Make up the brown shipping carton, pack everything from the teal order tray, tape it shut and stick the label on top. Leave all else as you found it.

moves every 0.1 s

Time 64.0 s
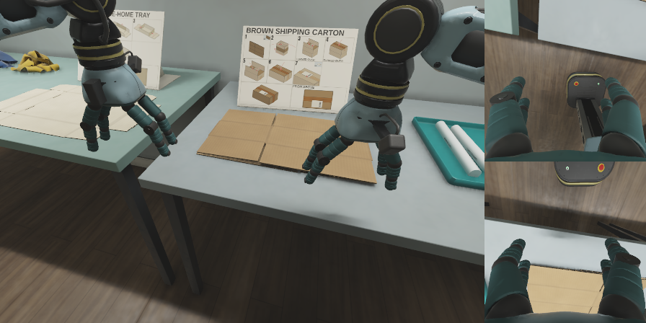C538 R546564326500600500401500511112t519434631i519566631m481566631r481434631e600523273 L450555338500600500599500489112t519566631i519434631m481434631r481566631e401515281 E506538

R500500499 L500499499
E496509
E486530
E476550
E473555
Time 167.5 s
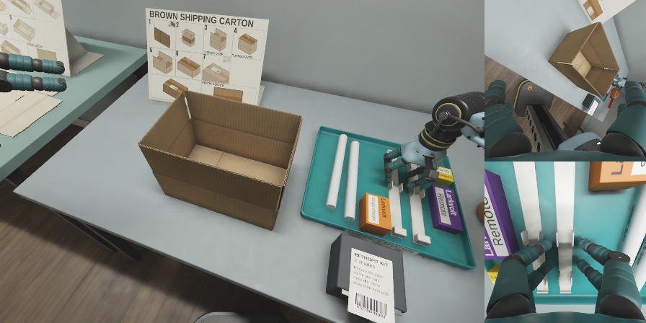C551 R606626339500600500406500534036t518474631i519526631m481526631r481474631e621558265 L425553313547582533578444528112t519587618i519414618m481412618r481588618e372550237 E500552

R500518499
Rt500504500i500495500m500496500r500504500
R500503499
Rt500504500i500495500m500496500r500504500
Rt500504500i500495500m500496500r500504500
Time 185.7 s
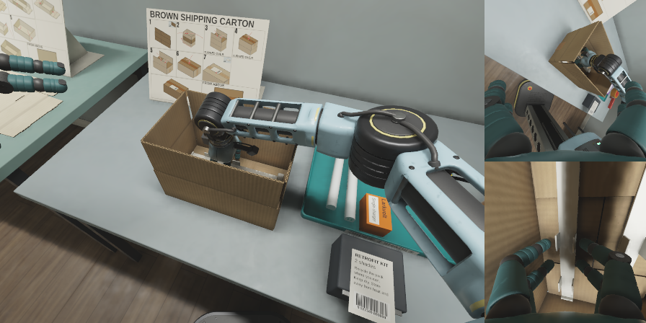C551 R490628353507598520468521408040t519472631i519528631m481526631r481474631e552559305 L425553313547582533578444528112t519587618i519414619m481412618r481588618e372550237 E500552

R501487499
R500473498m500501500
R499452494
R498435490499500501500
R498420490498500504500
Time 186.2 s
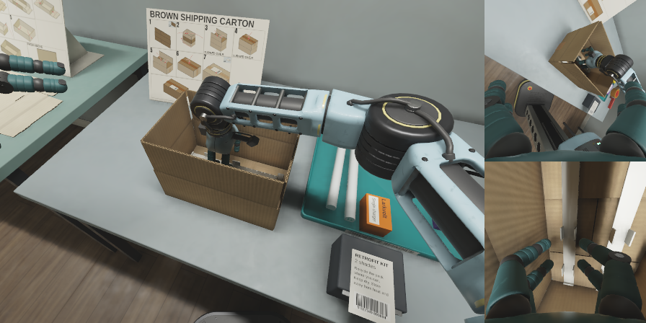C551 R489617352506598520468521408039t519472631i519528631m481527631r481473631e554553306 L425553313547582533578444528112t519587618i519414619m481412618r481588618e372550237 E500552

R500412492497500508500
R501407494496499512500
R505407496496497513500i500498500m500499500r500501500
R518416496497490509500t500505499i500492498m500493498r500507498
R535430494498480502500t500503500i500497500m500498500r500502500
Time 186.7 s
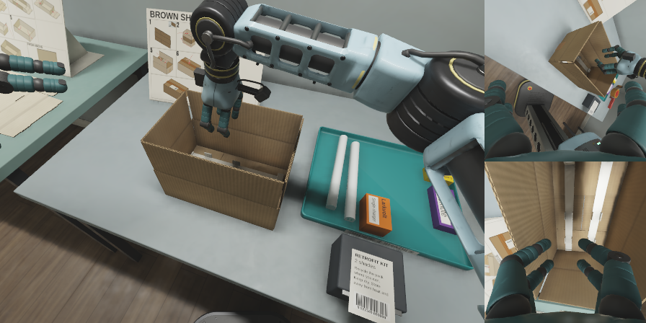C551 R490582350493598516468513406036t519473631i519525631m481526631r481475631e561540305 L425553313547582533578444528112t519587618i519414619m481412618r481588618e372550237 E500552

R555453492499468494500t500507499i500490498m500490498r500510498
R572474490500459487500t500500501i500500501m500501501r500500501
R582489490499453483500i500502501r500498501
R587497490496450481500i500505501
R589499490493449482500i500503500e551492480
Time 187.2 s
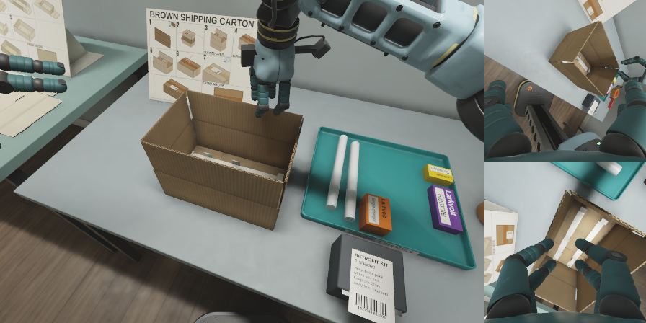C551 R515571347499599513521513403031t519475631i519523631m481523631r481477631e579536301 L425553313547582533578444528112t519587618i519414619m481412618r481588618e372550237 E500552

R589501489490448483500e549486475
R589506489487449486500e547487472
R585515489485451488500e543499474
R572537491485459492500e536514480
R556559494487468495500e529523485
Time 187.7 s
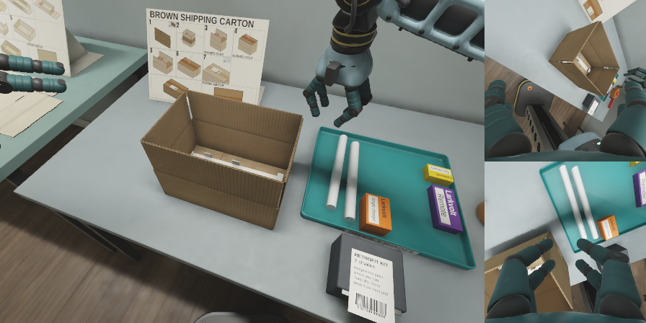C551 R548575343512599502577492437033t519475631i519524631m481524631r481476631e598534292 L424553313547582533578444528112t519587618i519414619m481412618r481588618e372550237 E500552

R543575495490476497500
R534579496492481498500
R526568495494485498500
R520552496495489499500
R512532497
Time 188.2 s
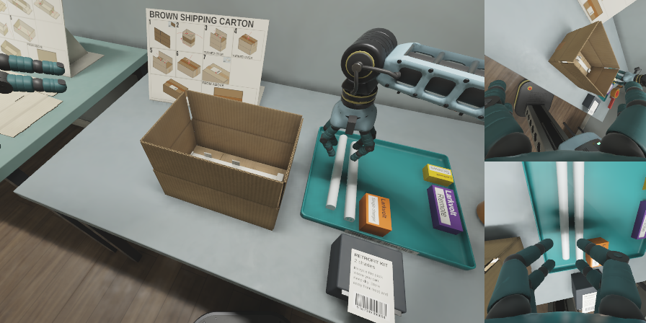C551 R561602341516599494591483461033t519475631i519524631m481524631r481476631e605544288 L424553313547582533578444528112t519587618i519414619m481412618r481588618e372550237 E500552

R507516498499497500500
hold
hold
hold
R500510498
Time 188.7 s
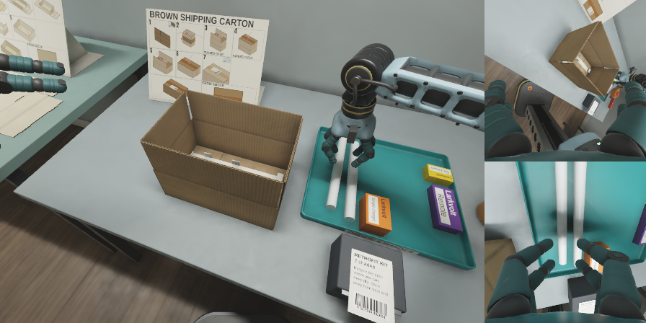C551 R563606341516599494592483464033t519475631i519524631m481524631r481476631e605546288 L424553313547582533578444528112t519587618i519414619m481412618r481588618e372550237 E500552

R501521497
R501536495
R502545494500501500500
R503547494
R504543495
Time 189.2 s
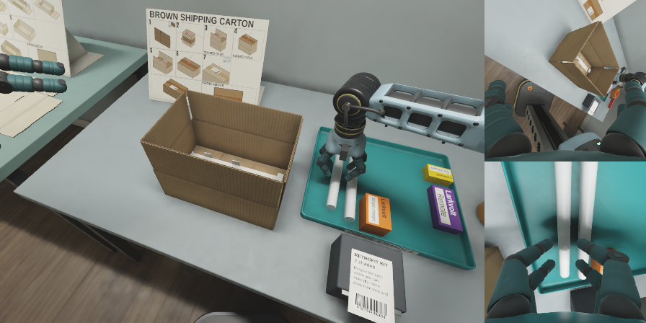C551 R563619340516598493591482463033t519475631i519524631m481524631r481476631e605551288 L424553313547582533578444528112t519587618i519414619m481412618r481588618e372550237 E500552

R504535496
R504528497
R503518498
Rt500506500i500495500m500495500r500506500
hold
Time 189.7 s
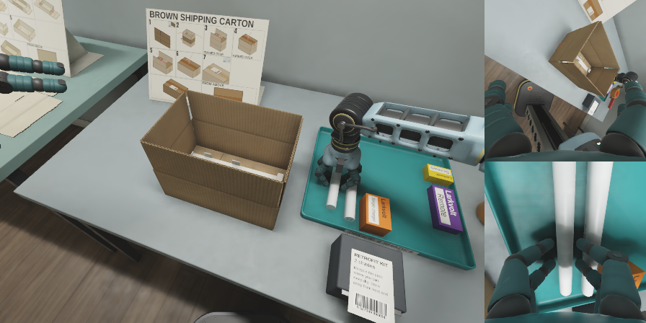C551 R565630339516598493591483463028t519478632i519522631m481522631r481478631e605555288 L424553313547582533578444528112t519587618i519414619m481412618r481588618e372550237 E500552

Rt500506500i500495500m500495500r500506500
Rt500506500i500495500m500495500r500506500
Rt500506500i500495500m500495500r500506500
Rt500502499i500499499m500498499r500503499
Rt500510496i500486495m500485494r500515494
Rt500518491i500473487m500472486r500527486
R500497499t500523488i500466481m500465480r500534480
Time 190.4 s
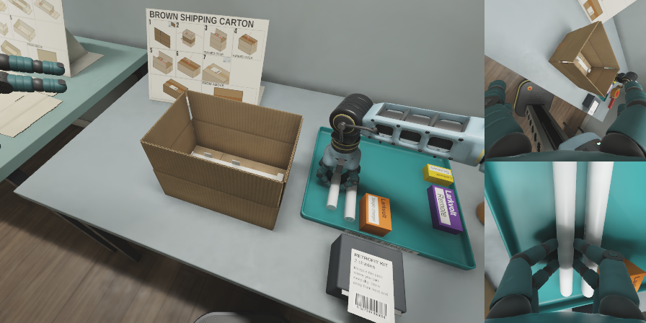C551 R565630339516598493591483463017t519484631i519518631m481518631r481484631e605555288 L424553313547582533578444528112t519587618i519414619m481412618r481588618e372550237 E500552

R499486499m500466481r500533481
R497471500
R494451500501498500500
R491434500501495501500e501474499
R488421499500492501500e499469500
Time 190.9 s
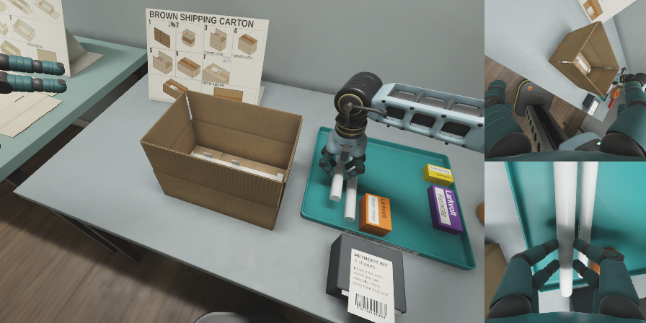C551 R562615339515599494592484465017t519485630i519518631m481518631r481485631e606551287 L424553313547582533578444528112t519587618i519414619m481412618r481588618e372550237 E500552

R486413498500489501500
R482410497500486502500
R477411496500481502500
R467418496500473503500
R456429495501465504500
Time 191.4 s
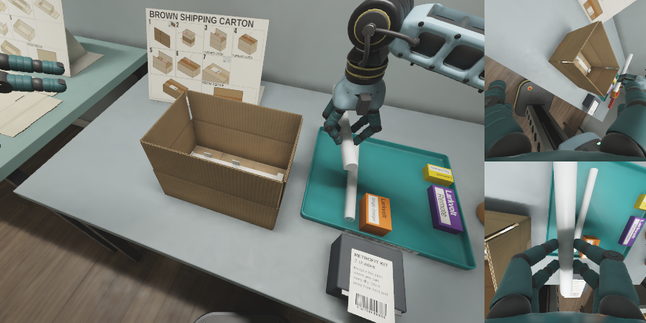C551 R554582339513599498598487489017t519485630i519518631m481518631r481485631e603538288 L424553313547582533578444528112t519587618i519414619m481412618r481588618e372550237 E500552

R446448495501458505500
R440466494501454506500
R437482494501453507500e471491517
R437492495501452507500e470495517
R436497495501452508500
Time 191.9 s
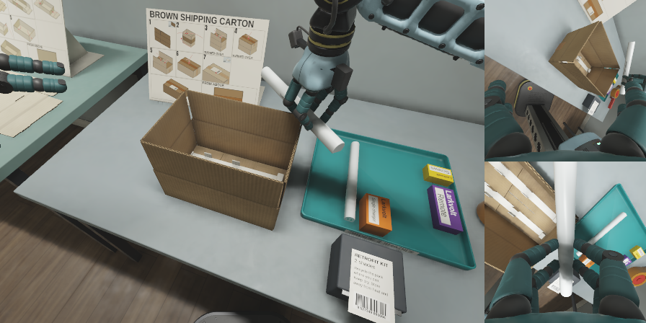C551 R530571337505600504588494548017t519485630i519518631m481518631r481485631e593533295 L424553313547582533578444528112t519587618i519414619m481412618r481588618e372550237 E500552

R436499495501451508500
R436499495501451508500
R439499496501454507500t500520490i500466481
R455499496501466506500
hold
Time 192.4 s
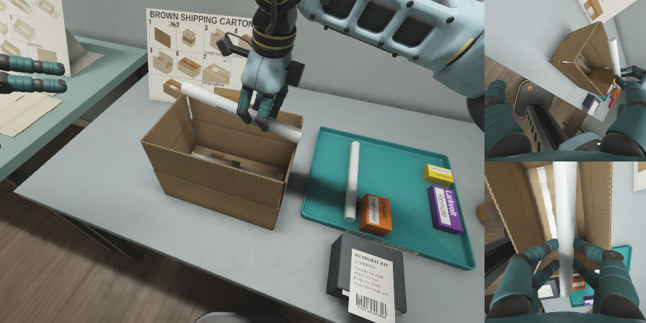C551 R507571336494600504546499589017t519485630i519518631m481518631r481485631e579534301 L425553313547582533578444528112t519587618i519414619m481412618r481588618e372550237 E500552

hold
hold
hold
R500499499501500501500
hold
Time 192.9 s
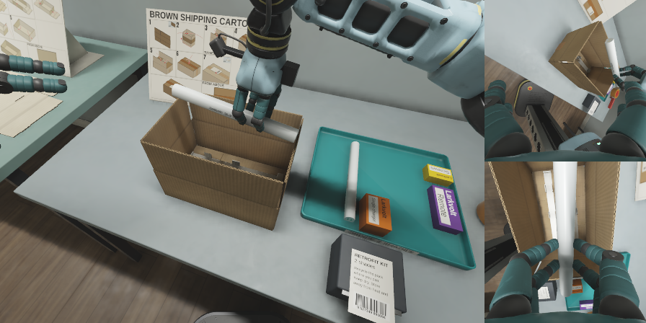C551 R506571336492600504543500590017t519485630i519518631m481518631r481485631e578534302 L425553313547582533578444528112t519587618i519414619m481412618r481588618e372550237 E500552

hold
R495515499500495502500
R489532498500490502500
R489549497500490502500
R492555496
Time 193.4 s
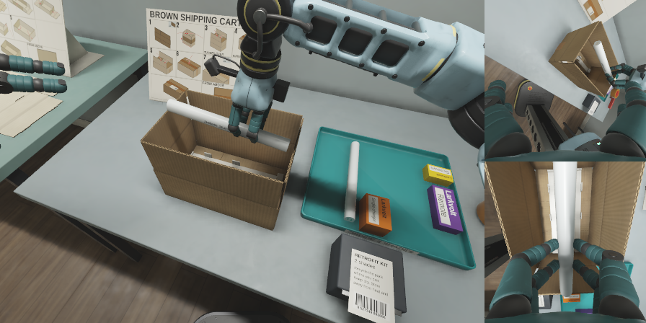C551 R503579336491599504536500593017t519485630i519518631m481518631r481485631e577538303 L425553313547582533578444528112t519587618i519414619m481412618r481588618e372550237 E500552

R497559495
R499559494500499500500
R500560493500500499500
R499559493500500498500
R499559494499500496500
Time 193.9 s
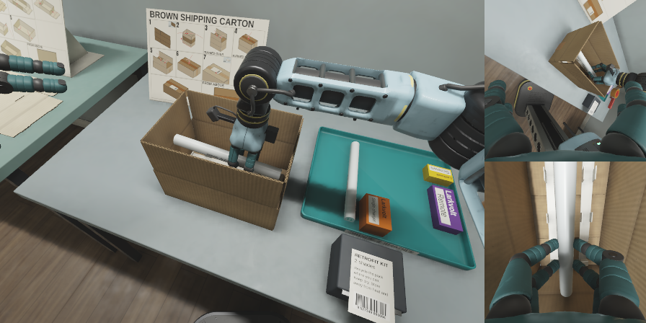C551 R502605334492600503534500594017t519485630i519518631m481518631r481485631e577548304 L425553313547582533578444528112t519587618i519414619m481412618r481588618e372550237 E500552

R498558494499500495500e487520503
R499555494498500494500
R498550494498500495500
R500541496499500496500
R500531497t500515494i500473487m500473487r500525488
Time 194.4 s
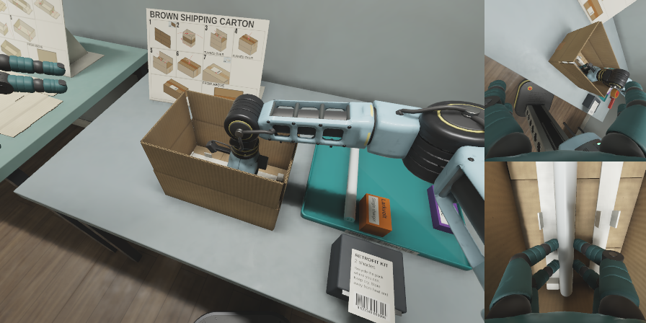C551 R501625332499600500534500594017t519485630i519518631m481518631r481485631e572556305 L425553313547582533578444528112t519587618i519414619m481412618r481588618e372550237 E500552

R501519499t500505498i500490497m500490497r500509497
Rt500499500i500501500m500501500r500499500
Rt500497500i500503500m500504500r500497500
Rt500495501i500504500m500505500r500495500
Rt500494501i500505500m500505500r500494500
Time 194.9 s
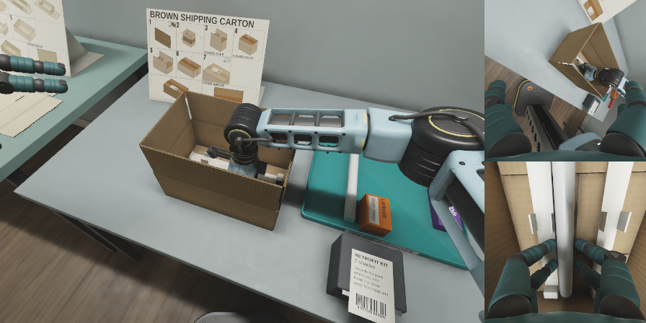C551 R501629332500600500534500594025t519480631i519521631m481522631r481481631e571559304 L425553313547582533578444528112t519587618i519414619m481412618r481588618e372550237 E500552

Rt500494501i500503500m500503500r500493500
Rt500497500m500501500r500494500
R501497499r500497500
R501486499r500501500
R501471499
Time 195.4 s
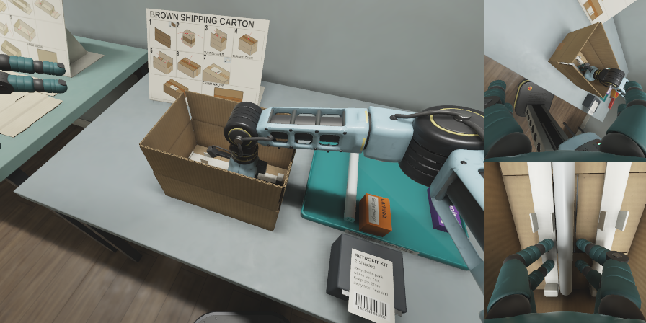C551 R501627332500600500534500594031t519476631i519524631m481524631r481475631e571558305 L425553313547582533578444528112t519587618i519414619m481412618r481588618e372550237 E500552

R501449499
R501431499
R502416501500500501500
R502408502501500502500
R502404502501500503500
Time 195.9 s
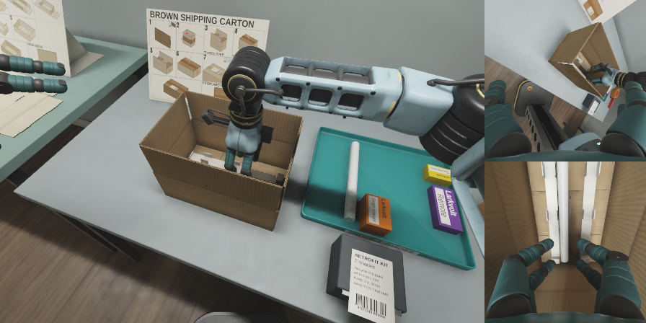C551 R501599333498600501534499594031t519476631i519524631m481524631r481477631e574547305 L425553313547582533578444528112t519587618i519414619m481412618r481588618e372550237 E500552

R506405503501502504500t500498500i500503500m500502500r500497500
R524418506500512503500
R546436509500525502500t500497500i500503500m500503500r500497500
R569460513499538501500
R584479515499548500500
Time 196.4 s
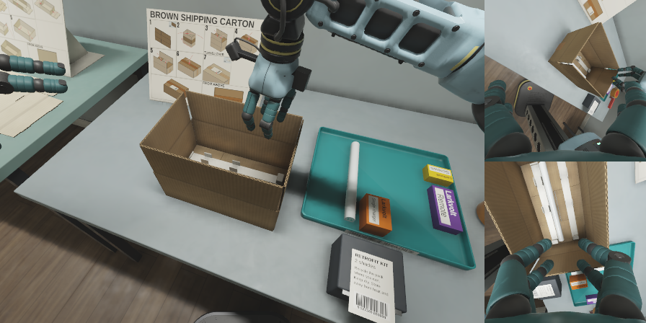C551 R515572337495600503558500582038t519473631i519527631m481527631r481473631e582535301 L425553313547582533578444528112t519587618i519414619m481412618r481588618e372550237 E500552

R592495516498553500500e557500472
R594507516498554499500
R590525515498552499500
R584542514498548499500
R579556513498545499500
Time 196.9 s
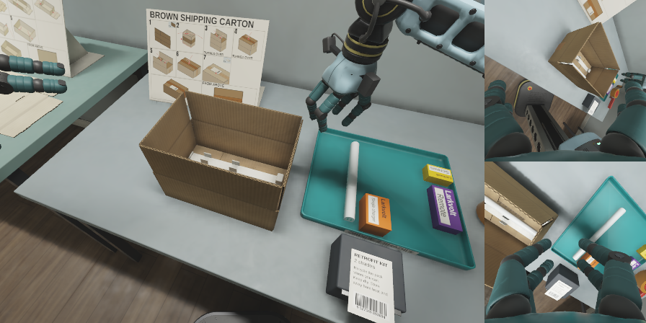C551 R549579343497600503596502527038t519473631i519527631m481527631r481473631e602538290 L424553313547582533578444528112t519587618i519414619m481412618r481588618e372550237 E500552

R576562513498543499500
R573564512497541498500
R569561511498539498500
R558552509498532498500
R546540506499525499500
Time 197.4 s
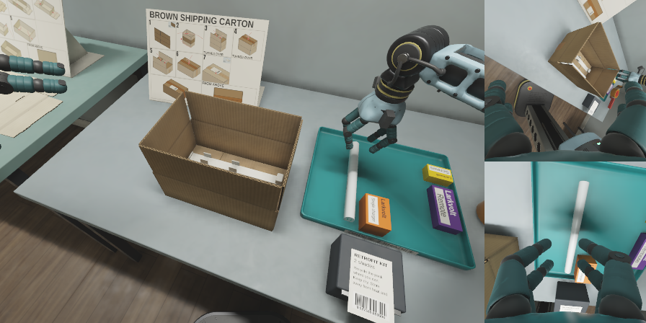C551 R574602348499600500597501476038t519473631i519527631m481527631r481473631e612548281 L424553313547582533578444528112t519587618i519414619m481412618r481588618e372550237 E500552

R529525503499516499500
R515513501
R506505500
hold
hold
hold
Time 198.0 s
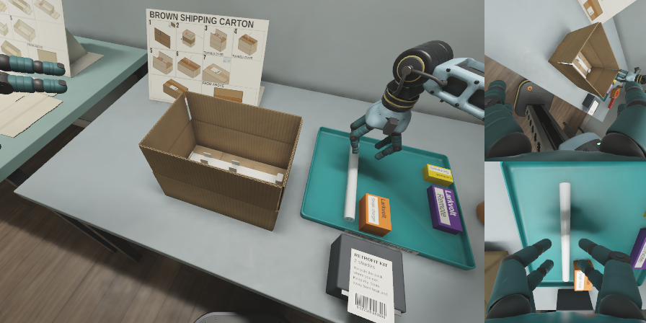C551 R580607349500600500594500466038t519473631i519527631m481527631r481473631e613550280 L424553313547582533578444528112t519587618i519414619m481412618r481588618e372550237 E500552

R500509498
R500520497
R499536496e500508500
R499546495
R499547496
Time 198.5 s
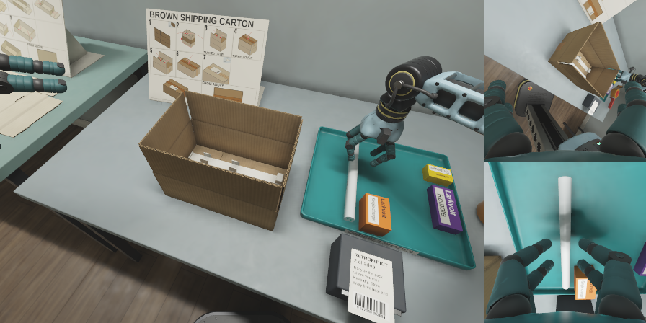C551 R580615348500600500594500466038t519473631i519527631m481527631r481473631e613552280 L424553313547582533578444528112t519587618i519414619m481412618r481588618e372550237 E500552

R500543496
R500535497501500500500
R500528498
R500518499
Rt500505500i500495500m500495500r500505500
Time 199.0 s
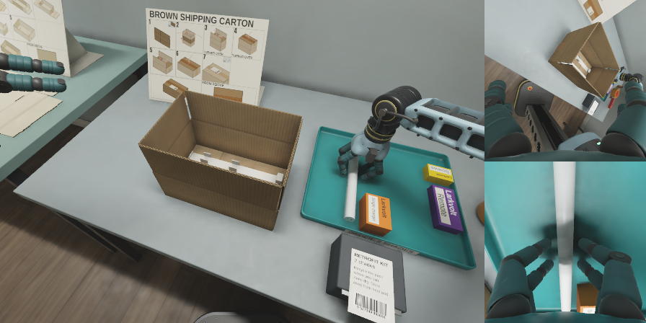C551 R579629347500600500594500466038t519473631i519527631m481527631r481473631e612556280 L424553313547582533578444528112t519587618i519414619m481412618r481588618e372550237 E500552

hold
Rt500505500m500495500r500505500
Rt500505500i500495500m500495500r500505500
Rt500505500i500495500m500495500r500505500
Rt500505500m500495500r500505500
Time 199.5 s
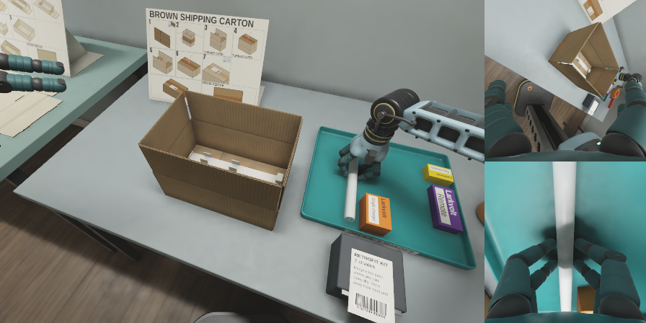C551 R580630347500600500594500466023t519481631i519520631m481520631r481480631e612556280 L424553313547582533578444528112t519587618i519414619m481412618r481588618e372550237 E500552

Rt500505500i500495500m500495500r500505500
Rt500503499i500495498m500494498r500505498
Rt500512495i500481492m500481492r500518492
Rt500520490i500470484m500470484r500530484
R500497499t500522489i500467482m500467481r500533482
R500486499t500521490r500532482
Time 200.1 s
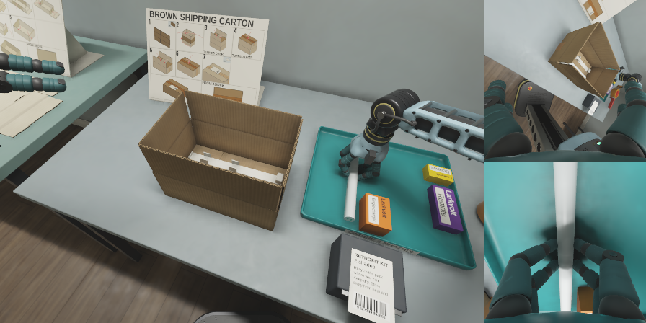C551 R580630347500600500594500466017t519484630i519517630m481517631r481484630e612556280 L424553313547582533578444528112t519587618i519414619m481412618r481588618e372550237 E500552

R499470499
R496450498500502500500
R491433498500505500500
R486421498500508501500
R481414497499510501500e495473506
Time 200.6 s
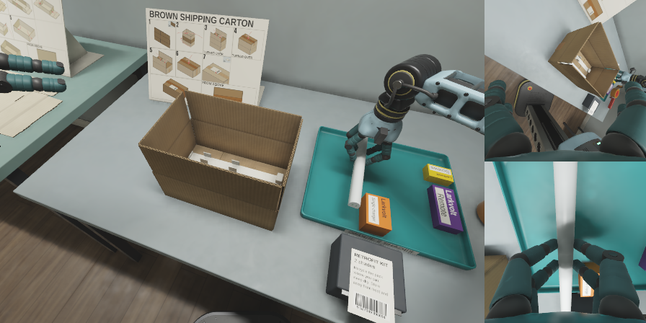C551 R577609347500600501592501461017t519484630i519517630m481517631r481484630e613551279 L424553313547582533578444528112t519587618i519414619m481412618r481588618e372550237 E500552

R475412497499513501500e491470509
R468412496499517501500
R456419495498523502500
R444429494498530502500
R430446492498537503500
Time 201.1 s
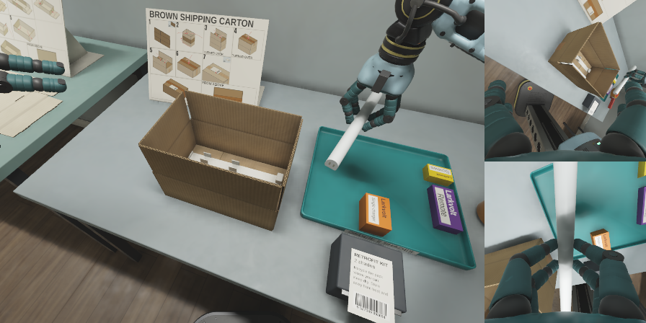C551 R561578346497600500577502436017t519484630i519517630m481517631r481484630e608540284 L424553313547582533578444528112t519587618i519414619m481412618r481588618e372550237 E500552

R419462492498543503500
R412478491498546503500
R409488490498548504500e453483528
R408495490498549504500
R408498490498550504500
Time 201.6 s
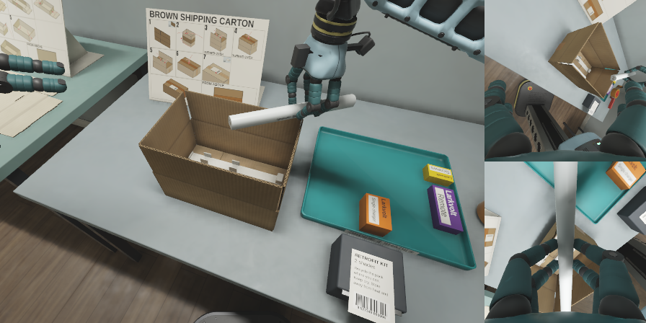C551 R528571343494600501525502403017t519484630i519517630m481517631r481484630e592533295 L424553313547582533578444528112t519587618i519414619m481412618r481588618e372550237 E500552

R408499490498550504500
R412499490499547505500
R435499492500535504500
R463499494
hold
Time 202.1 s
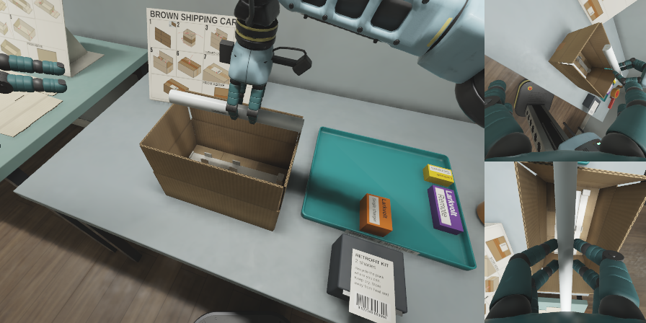C551 R501571341491600503476501403017t519484630i519517630m481517631r481484630e573529301 L425553313547582533578444528112t519587618i519414619m481412618r481588618e373550237 E500552

R497499498
hold
hold
R491516498500504501500
R485533498500508501500
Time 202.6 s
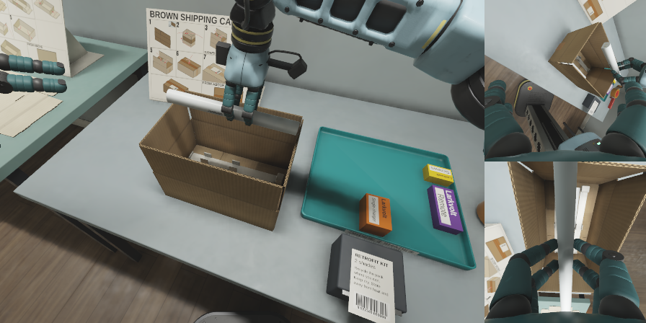C551 R499573341490599503473501404017t519484630i519517630m481517631r481484630e571529302 L425553313547582533578444528112t519587618i519414619m481412618r481588618e372550237 E500552

R486549499499508501500
R493556500
R499559502500503500500
R503560502
R503560502500501499500
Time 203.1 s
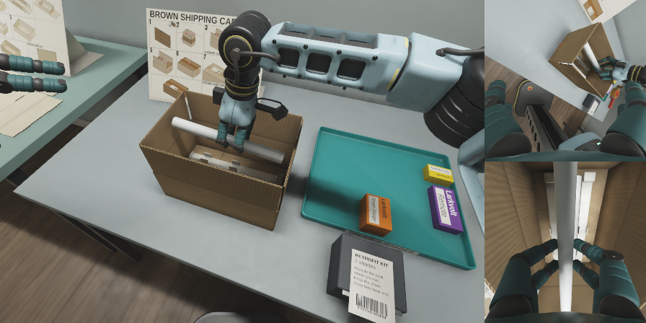C551 R496595341491600503467500406017t519484630i519517630m481517631r481484630e570538304 L425553313547582533578444528112t519587618i519414619m481412618r481588618e372550237 E500552

R503561503499500498500
R502560503499500496500
R502559504499500495500
R502556504499500494500
R502552503499500494500
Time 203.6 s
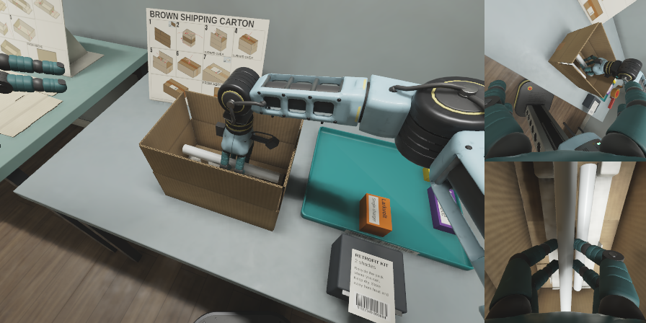C551 R497618343497600501466500406017t519484630i519517630m481517631r481484630e565549306 L425553313547582533578444528112t519587618i519414619m481412618r481588618e372550237 E500552

R501542502
R501532500t500515494i500474488m500474487r500524488
R501519499500500499500t500505498i500491497m500491497r500509497
Rt500499500i500501500m500501500r500499500
R502511499t500497500i500503500m500503500r500496501
